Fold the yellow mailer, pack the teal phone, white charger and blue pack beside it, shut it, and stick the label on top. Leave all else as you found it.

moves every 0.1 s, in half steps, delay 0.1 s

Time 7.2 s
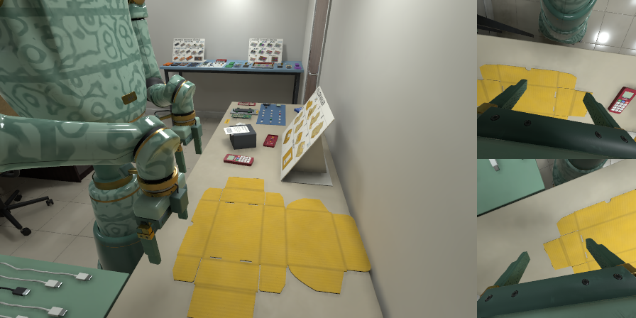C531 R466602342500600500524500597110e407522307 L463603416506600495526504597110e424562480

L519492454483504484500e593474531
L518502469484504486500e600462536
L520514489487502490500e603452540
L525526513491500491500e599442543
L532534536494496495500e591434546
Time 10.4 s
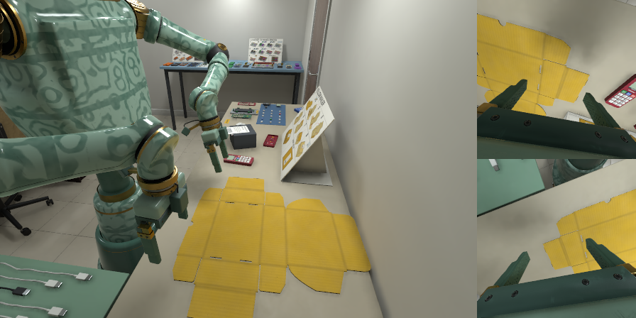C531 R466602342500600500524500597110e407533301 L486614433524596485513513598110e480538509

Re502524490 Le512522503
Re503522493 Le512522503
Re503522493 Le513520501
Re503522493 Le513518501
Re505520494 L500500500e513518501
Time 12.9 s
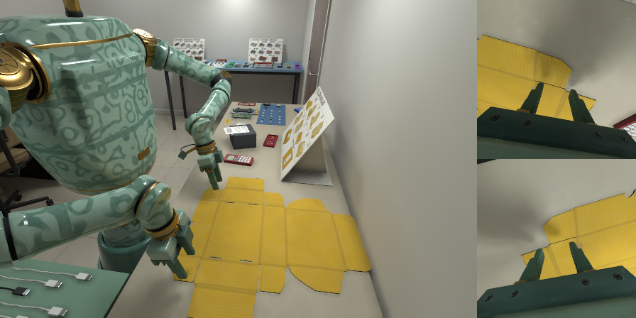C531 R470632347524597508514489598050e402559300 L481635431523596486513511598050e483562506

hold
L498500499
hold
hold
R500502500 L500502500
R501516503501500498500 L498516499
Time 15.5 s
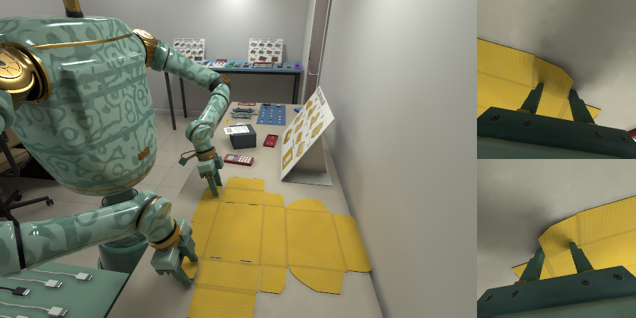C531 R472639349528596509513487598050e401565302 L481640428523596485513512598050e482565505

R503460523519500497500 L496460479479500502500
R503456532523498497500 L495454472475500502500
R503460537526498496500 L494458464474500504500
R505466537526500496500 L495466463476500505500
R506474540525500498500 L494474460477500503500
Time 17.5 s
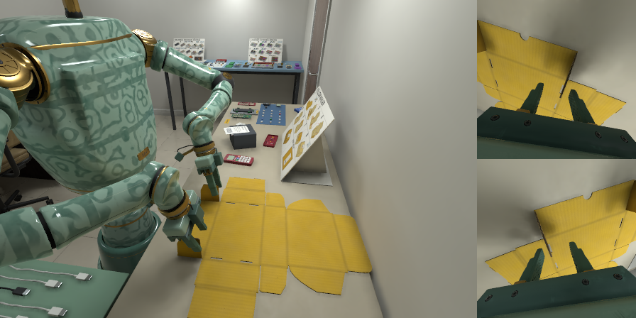C531 R481627362529594516513480597050e411566306 L487628413522595477513520597050e486561495

R586506464496500500500 L594506516504500500500
R581510457496500500500 L589510522504500500500
R577514451496500500500 L587514526505500498500
R578516449494500499500 L589516527
R578516449 L588516529503500497500
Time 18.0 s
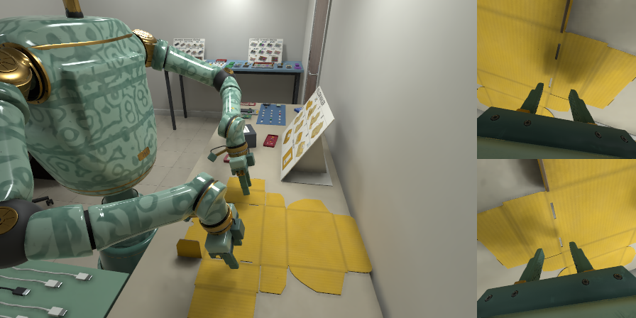C531 R502631351527595513512484598050e422566311 L510631418523596481513516598050e487558497

R577516451495502498500 L587516530505500498500
R572514453494502499500 L580514527505500498500
R543508469 L550508516
R514500489
hold
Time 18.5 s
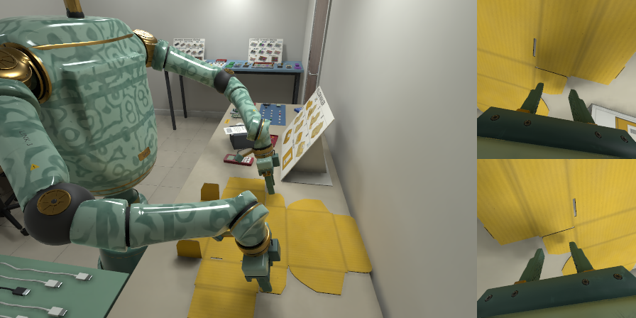C531 R518634341526596509513487598050e434566321 L529635424523596484513513598050e487558495

R498498499499500497500
hold
hold
R502516496 L503518497
R505532494498500499500 L505532494
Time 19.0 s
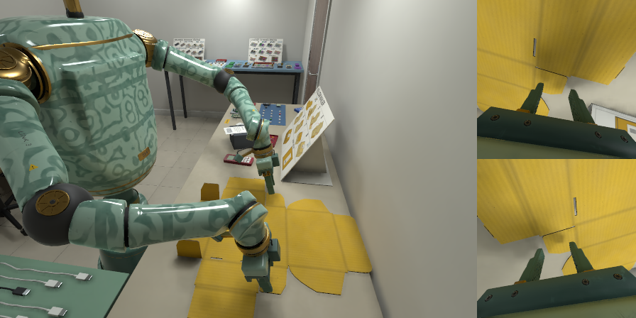C531 R519634341528596509513487598050e434566321 L529635424524596484513513598050e487558495

R504532495 L504532495
R501520498 L501522498
R501508503 L499510497
R500504509 L497504492e502496490
R501504513 L495504487
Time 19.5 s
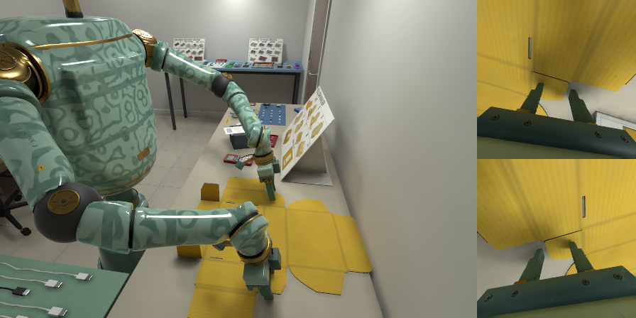C531 R519640340528596508513488598050e435569324 L530641423524596485513512598050e486562491

R502502516 L495502482
R502494514 L498494486
R502482510e503488493 L498484490
R502468510 L498470490
R502460516 L497462488
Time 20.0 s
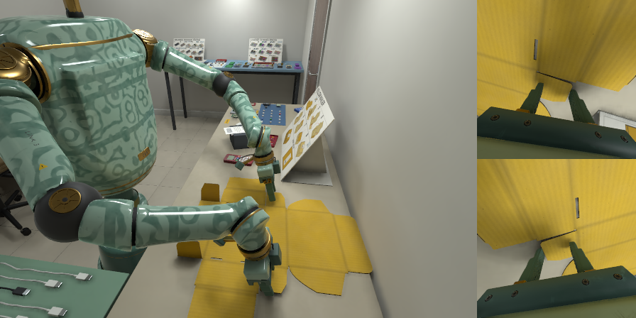C531 R520637342528596507513489599051e435567323 L530638421524596486513512598051e487559490

R501460522 L496460480
R504468521 L496466480
R500492496 L498490504
R495516472 L503516532
R497538472 L504540530
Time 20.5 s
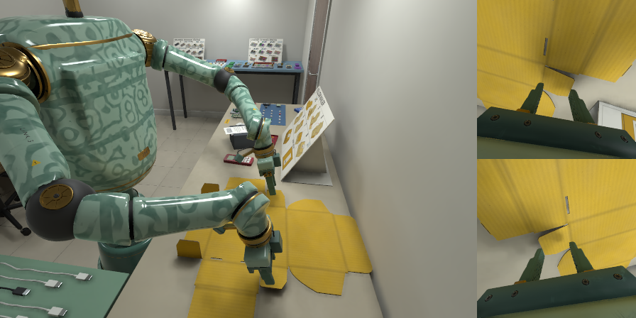C531 R520632343528596508513489599050e435565321 L529633421524596485513512598050e488557490

R499548493 L499548508
R502530510 L499530488
R504502520503500499500 L501502478
R505476522510500498500 L499474478491500500500
R504460521519500497500 L498458479481500503500
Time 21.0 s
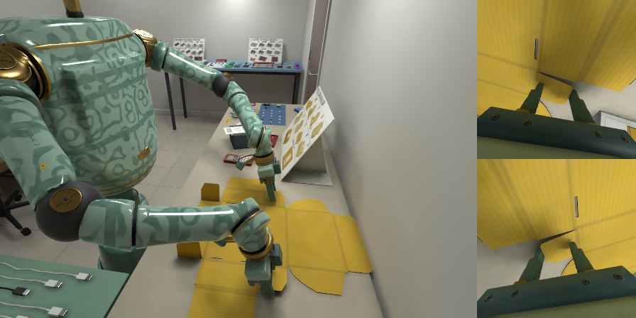C531 R520638342528596509513486598051e435568324 L530640421524596484513513598051e486561489

R504454530523500497500 L495454472474500504500
R506460536524500495500 L496460465474502504500
R507468538526498496500 L496468461475502502500
R506474540523498497500 L494472460477500503500
R503482552519500497500 L489482451479500502500e500502489
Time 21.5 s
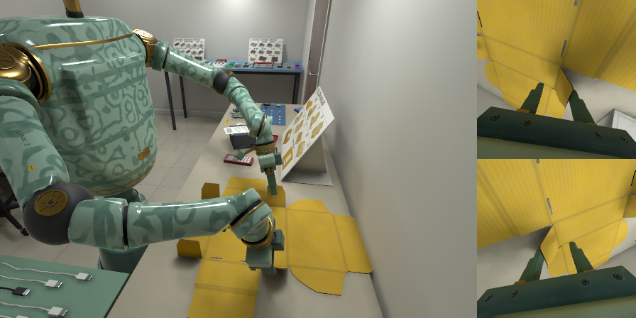C531 R522627351531590530512465593050e434566321 L529628412521590463512535593050e486560495

R502494564516500498500 L486492439484500502500
R505510568510500498500 L487508433491500500500
R507526567 L488526433
R506542555 L493542447
R505548537 L494548464
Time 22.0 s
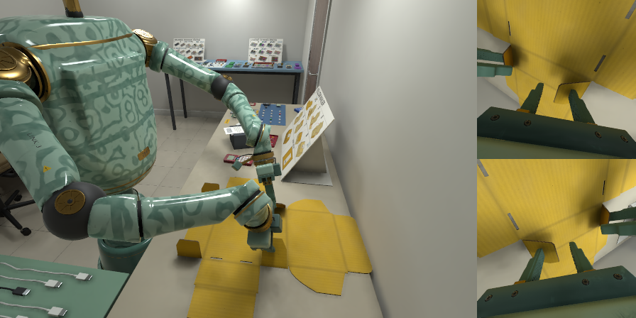C531 R523630367532587537512458590050e436570326 L526631396520588456512542590050e486562485

R503532519 L497532483
R498506504498500499500 L499508497502500501500
R495476482490500502500 L503476519512500499500
R495452458479500504500 L505452542521500496500
R491454437472500505500 L508456565528500497500
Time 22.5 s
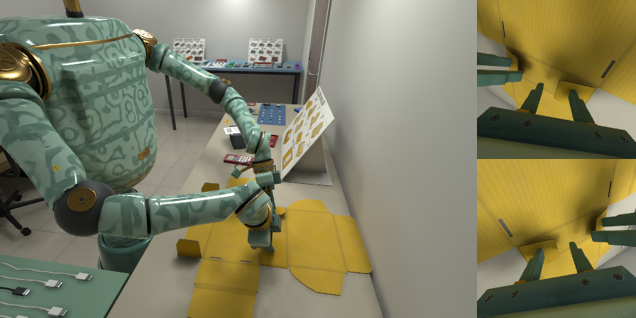C531 R523632368531590532512463592050e437571330 L526633395521590461513537592050e484564479

R488476429472500505500e501466470 L508476574529500498500
R494490451481500503500 L506492549519500497500
R497496481 L503498519
hold
hold
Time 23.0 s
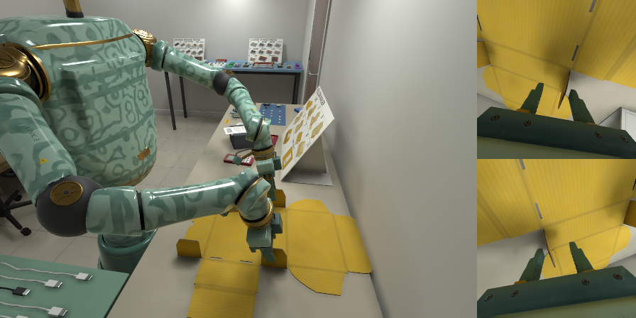C531 R521628356529594517513479597050e437565323 L528629407523594476513522597050e488558484

hold
R500498500
hold
hold
R483490499495502498500 L508502501514500504495
R467482496491502496497 L519504502525500507489
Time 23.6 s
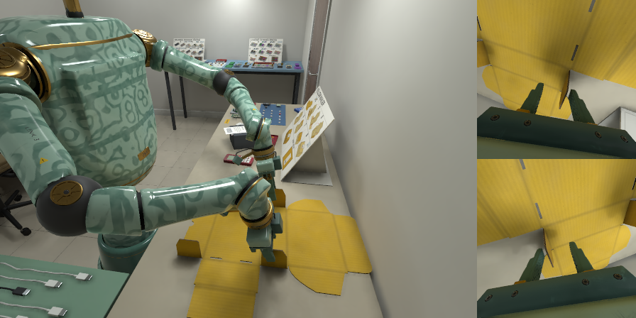C531 R521627356529594517513479597050e437565323 L528629407523594476513521597050e488558484

R460480491489502495500 L522502501528502506500
R459482493489500495500 L521504503528502506495
R460484497489500495500 L522504505530500507500
R459486499489502495497 L520502505528500506466
R461490500493502492500 L510500502516502503500
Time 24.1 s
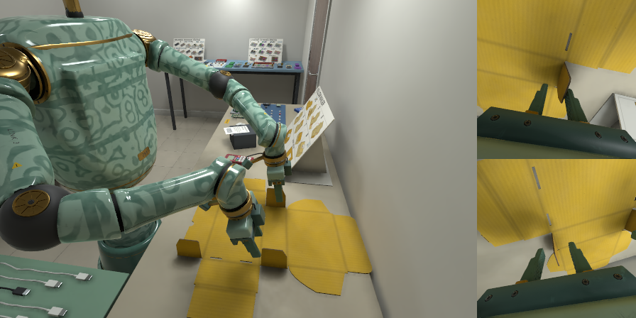C531 R511623355534594507513488598047e430563315 L534630408516599501513497599034e486555465

R466494502494500489500
R469496506495500487500
R467498505498500486500
R468500503498500486500 L500498500
R467500505496502485497 L501498498501500498500
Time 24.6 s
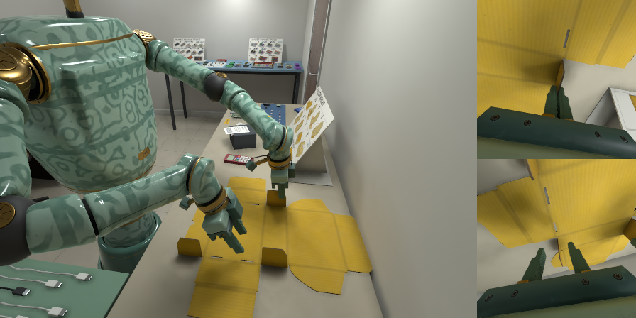C531 R502621355544590501513492599044e421564309 L535630408514599507514490599002e483554457

R466502507496502485500 L496492500498498484500
R467502505496500485500 L486486502495498472500e530488566
R469502506496500485500 L483484503493500466500
R469502506495500487500 L480486504496500465500
R467502505495500487500 L477490503496500465500
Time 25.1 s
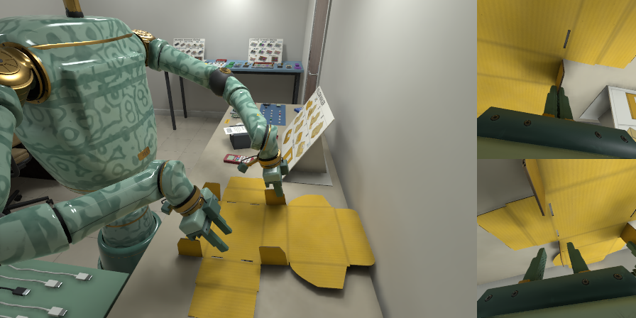C531 R492622357558582497513494599041e410567306 L532628409534594505512490599002e488552470

R465502504496500485496 L479492502494500464500
R466502507496500485500 L479492502494500464500
R466502507496502485500 L479492504496500465500
R467502505496502485500 L479494504497500463500
R470504504496500485500 L479496504497500463500e495514502
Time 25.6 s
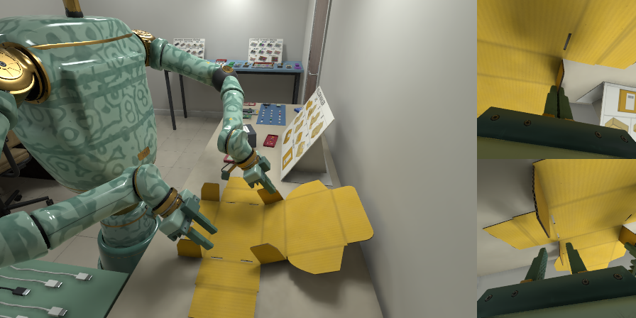C531 R484622358568574494513496599037e402570305 L527626409559581502509491599002e489553474

R472506505496500485500 L478498505495502463500e493520497
R472510505496500485495 L478500505495502463500
R473514506496500485500 L479500504497500463500
R476518505496502485497 L477502503497500463500e476550494
R479522504496502485500 L477504503496500465500e469562501
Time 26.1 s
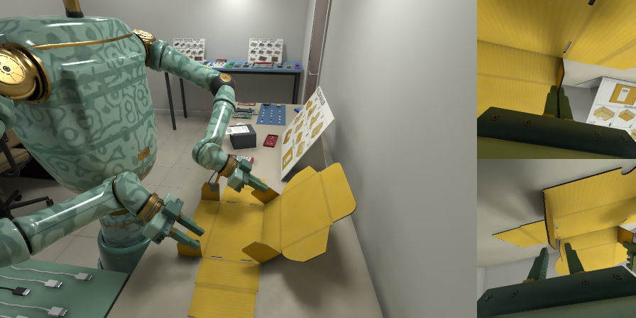C531 R476624359577563491513498599032e394573306 L521625411583556499506493600002e486559474

R479524502496500485496 L480506504496500470500e467560505
R481526503496500485500 L495504502500500491500e487524505
R483524503498500486500 L511500500505500518500
R488516501499500493500 L519500497505500533500
R496506500499500497500e502500501 L521502498505500533500
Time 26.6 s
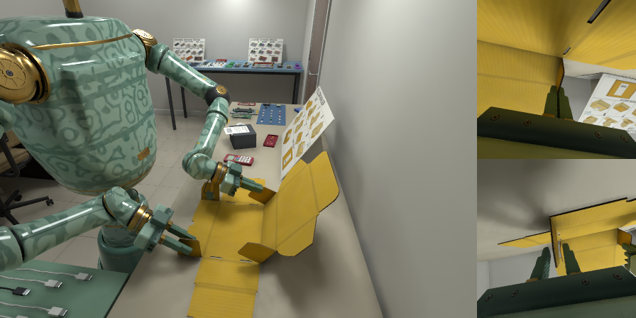C531 R471631360585551489514499599025e388577308 L519625411589546499505493600002e482567475

L521502498505500533500
L522504499505500533500
L521504498505500533500
R499498502500500500475 L521504496505500533500e511472494
L521506496503500532500e509474491
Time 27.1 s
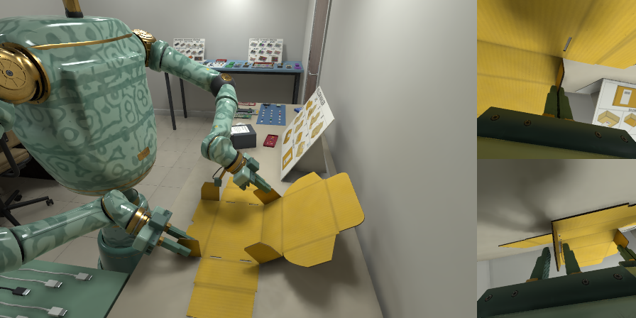C531 R470632360586550489514499599025e388577308 L525625410569572501508491599002e487558476

R500500500 L521506498504500530538
L515504500503500517500
hold
hold
R501500498500500504500 L493496501498500499518
